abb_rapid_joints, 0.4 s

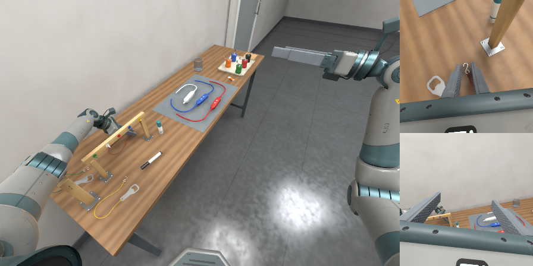R joints 41 31 1 114 -93 70 -2, 658 -189 552, 52 85 -7, 81 -52 -28, 128. L joints 42 40 -32 45 -98 61 -66, 744 477 17, 41 -40 -82, -70 -71 0, 24. Torso joints 884. Base. Camera 135 9 757, 66 6 -75, 10 -100 0
T_ROB_R: MoveAbsJ [40.9,30.7,0.9,113.7,-92.7,69.9,-2.0], vmax, fine, tool0;
T_ROB_R: g_MoveTo 128.0;
T_ROB_L: MoveAbsJ [41.6,39.9,-31.7,45.2,-97.6,61.3,-65.8], vmax, fine, tool0;
T_ROB_L: g_MoveTo 24.4;
Set_torso [884.5];
Set_base [0.0,0.0,0.0];

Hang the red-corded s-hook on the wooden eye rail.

T_ROB_L: MoveAbsJ [41.7,39.6,-31.8,44.6,-97.5,61.3,-66.1], vmax, fine, tool0;
T_ROB_L: g_MoveTo 17.5;
